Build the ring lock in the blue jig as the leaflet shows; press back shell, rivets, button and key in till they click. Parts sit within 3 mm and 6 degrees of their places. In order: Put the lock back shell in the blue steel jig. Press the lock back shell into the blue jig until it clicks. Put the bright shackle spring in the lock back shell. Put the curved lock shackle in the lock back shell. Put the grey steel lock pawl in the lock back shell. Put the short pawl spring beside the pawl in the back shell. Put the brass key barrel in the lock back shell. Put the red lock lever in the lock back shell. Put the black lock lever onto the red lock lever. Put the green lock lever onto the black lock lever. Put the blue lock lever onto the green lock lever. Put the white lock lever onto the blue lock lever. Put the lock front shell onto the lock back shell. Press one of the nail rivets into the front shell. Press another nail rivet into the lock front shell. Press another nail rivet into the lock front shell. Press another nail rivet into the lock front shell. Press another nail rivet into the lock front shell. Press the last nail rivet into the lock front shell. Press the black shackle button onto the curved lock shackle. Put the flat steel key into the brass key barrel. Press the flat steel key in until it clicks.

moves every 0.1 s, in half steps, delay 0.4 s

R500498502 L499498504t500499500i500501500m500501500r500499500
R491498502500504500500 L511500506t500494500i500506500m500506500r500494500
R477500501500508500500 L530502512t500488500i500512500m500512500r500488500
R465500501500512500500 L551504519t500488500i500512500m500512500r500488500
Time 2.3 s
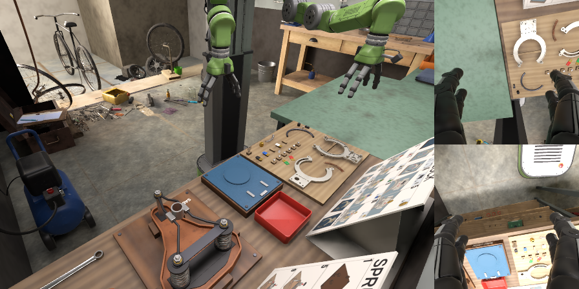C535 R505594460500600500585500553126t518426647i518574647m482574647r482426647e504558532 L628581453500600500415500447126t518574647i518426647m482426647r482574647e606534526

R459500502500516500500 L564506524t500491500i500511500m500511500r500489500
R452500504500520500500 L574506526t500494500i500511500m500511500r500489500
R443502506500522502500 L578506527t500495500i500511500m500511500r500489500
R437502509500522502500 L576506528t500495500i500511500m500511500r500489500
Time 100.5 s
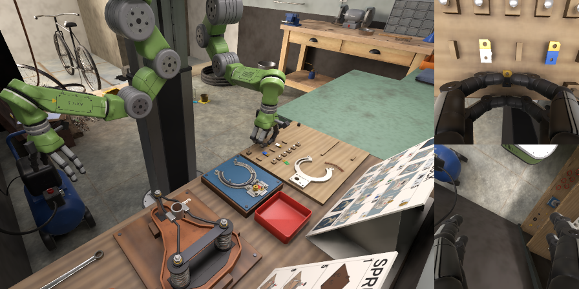C535 R375629396500600500596500471126t518426647i518574647m482574647r482426647e429592444 L548637445500600500427500432007t518512631i518489631m482494630r482506630e512580512

Lt500501500i500499500m500499500r500501500
Lt500502500i500498500m500498500r500502500
Lt500503500i500497500m500497500r500503500
Lt500504500i500496500m500493500r500507500
Lt500502499
Li500499499
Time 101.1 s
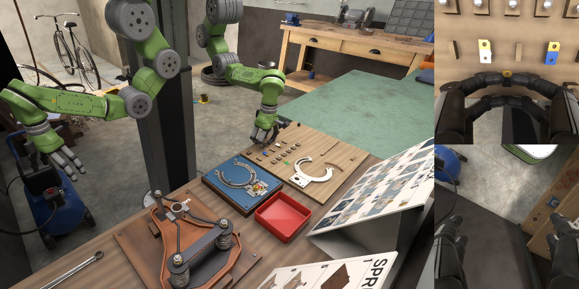C535 R375629396500600500596500471126t518426647i518574647m482574647r482426647e429592444 L548637445500600500427500432007t518512632i518489632m482493630r482507630e512580512

Lt500499499
hold
L500494500500498500500m500499500
L500488500500492500500
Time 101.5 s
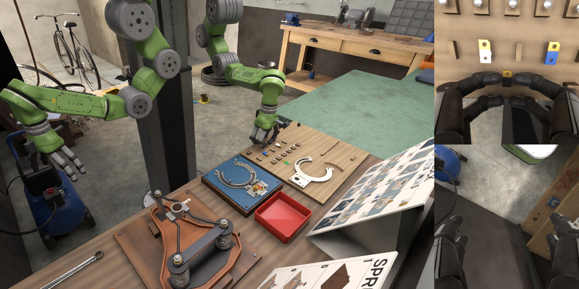C535 R375629396500600500596500471126t518426647i518574647m482574647r482426647e429592444 L548637445500600500427500432014t518516631i518485631m482488630r482512630e512580512

L500484500500482500500e503508496
L500486500502468500500
L500490498502452502500
L499492494501440504500
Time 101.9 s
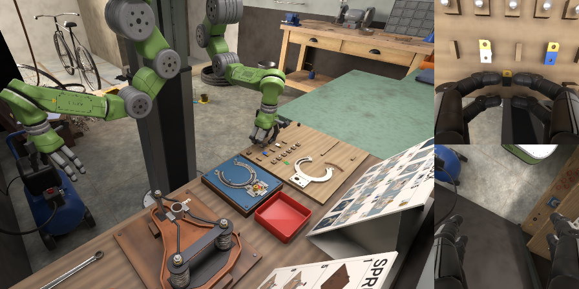C535 R375629396500600500596500471126t518426647i518574647m482574647r482426647e429592444 L549637445500600500428500431013t518515630i518485631m482486630r482514630e512580512

L500492492501432504500
L499492494501430504500
L499492494501430504500
L499492494501430504500
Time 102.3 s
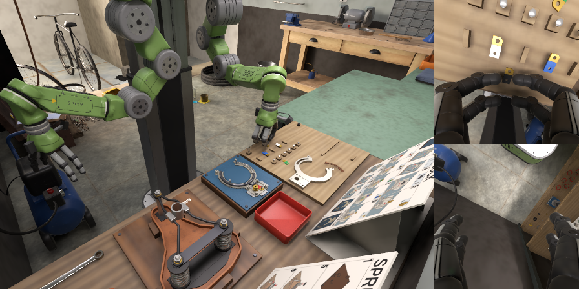C535 R375629396500600500596500471126t518426647i518574647m482574647r482426647e429592444 L548634444499600501450500413013t518515630i518485631m482485630r482514630e512581511

L499494494499430504500
L500494492499430504500
L500494492499434504500
L500496492500442502500
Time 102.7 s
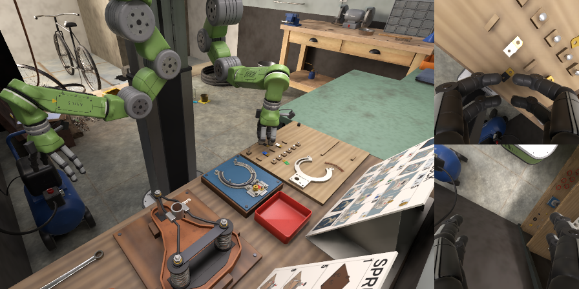C535 R375629396500600500596500471126t518426647i518574647m482574647r482426647e429592444 L548632442495600500501500400013t518515630i518485631m482485630r482514630e514583509

L499502494500454502500
L498508498498468502500
L500508500498480502500
hold
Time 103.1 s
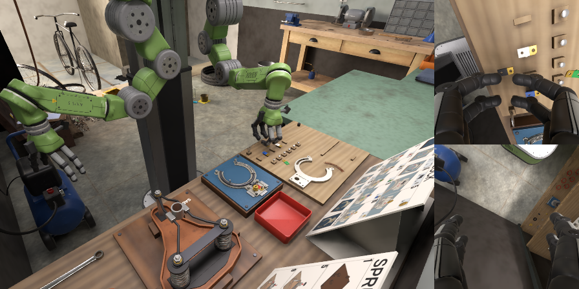C535 R375629396500600500596500471126t518426647i518574647m482574647r482426647e429592444 L548631440493600496555500416013t518515630i518485631m482485630r482514630e515587507

L500500500500498500500
L500500502
hold
L499502504500502500500t500506500i500494500m500494500r500506500
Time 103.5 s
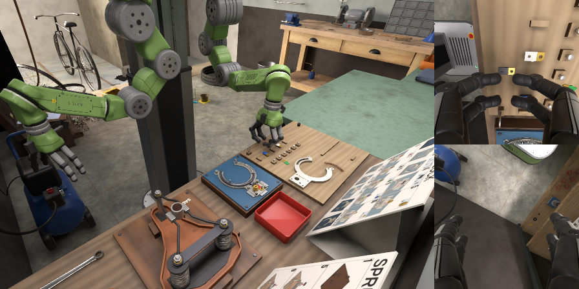C535 R375629396500600500596500471126t518426647i518574647m482574647r482426647e429592444 L548633439493600494568500427013t518515630i518485631m482485630r482514630e514589508

L499506504500504500500t500507500i500493500m500493500r500507500
L497506504
L500502502
hold
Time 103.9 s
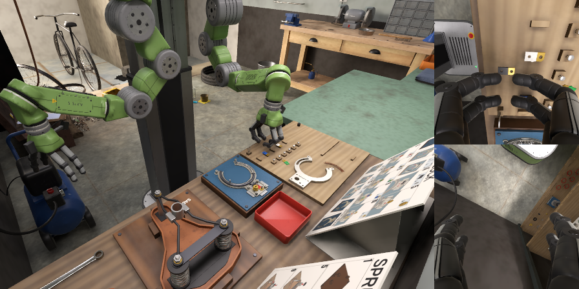C535 R375629396500600500596500471126t518426647i518574647m482574647r482426647e429592444 L548633439493600494568500427014t518515630i518485631m482485630r482515630e515589508

hold
L500504502
L500508502
L500512502
L500512502
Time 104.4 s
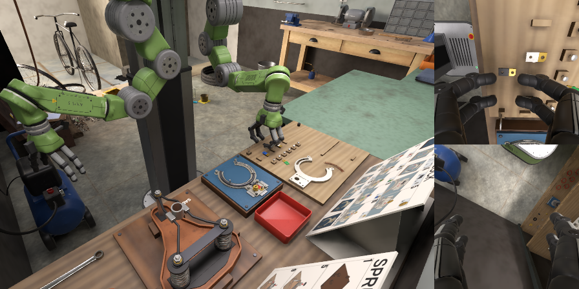C535 R375629396500600500596500471126t518426647i518574647m482574647r482426647e429592444 L547634440493600495567501426027t518522630i518478631m482478630r482521630e514589508

L500512502
L500508502
L502504502
hold
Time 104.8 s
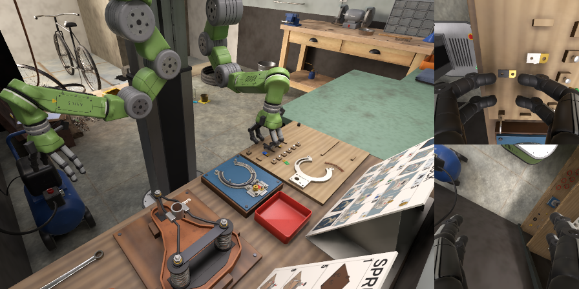C535 R375629396500600500596500471126t518426647i518574647m482574647r482426647e429592444 L547635440493600495567501426027t518522630i518478631m482478630r482521630e514590508

hold
Lt500495500i500503500m500502500r500498500
Lt500493500i500505500m500505500r500495500
hold
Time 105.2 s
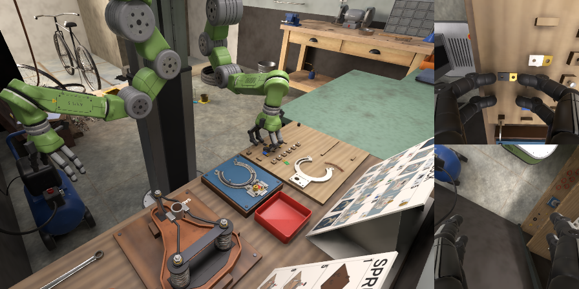C535 R375629396500600500596500471126t518426647i518574647m482574647r482426647e429592444 L547637440493600495567501426027t518522630i518478631m482478630r482521630e514591508

Li500505500m500505500r500495500
Lt500501499i500502499m500501500r500499500
Lt500499498i500506497m500503498r500497498
L500498500t500498498
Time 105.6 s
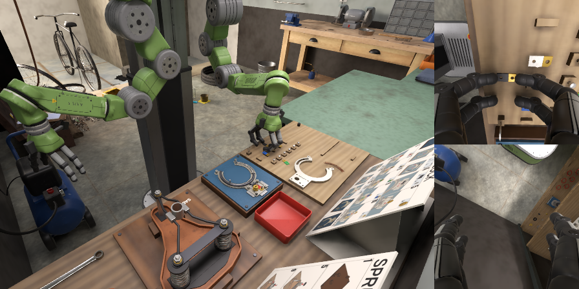C535 R375629396500600500596500471126t518426647i518574647m482574647r482426647e429592444 L548637440493600495567500426021t518518631i518480631m482481630r482519630e514591508

L498484498t500496498i500506497m500504498r500496498
L498468491i500506498
L491460467t500495498
L484462441
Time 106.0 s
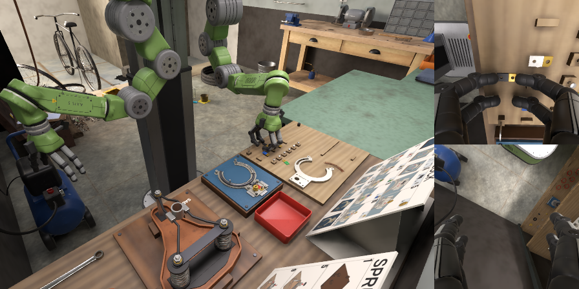C535 R375629396500600500596500471126t518426647i518574647m482574647r482426647e429592444 L547637440493600495567501426021t518518630i518481631m482484629r482515629e514591508

L478472420
L477482407
L476488401
L474488400
